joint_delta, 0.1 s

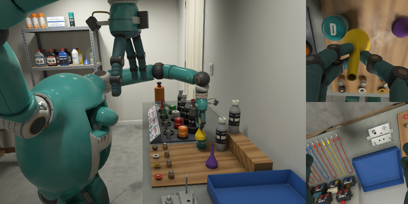R joints -14 148 44 71 -40 108 110, 388 -327 492, 0 0 -100, 0 100 0, 126, tips 0 -75 146, 12 74 147, -12 74 147. L joints 93 57 -77 81 -84 87 -32, 544 222 155, 0 1 -100, 25 -97 -1, 5, tips 0 11 145, 12 -13 146, -12 -10 146. Torso joints 478. Base. Camera 534 -736 572, -22 93 -29, 98 22 -4

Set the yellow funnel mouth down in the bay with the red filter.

R503499500501499501501500 L487593504587515501509495t500492497i500506498m500505498 B500500500
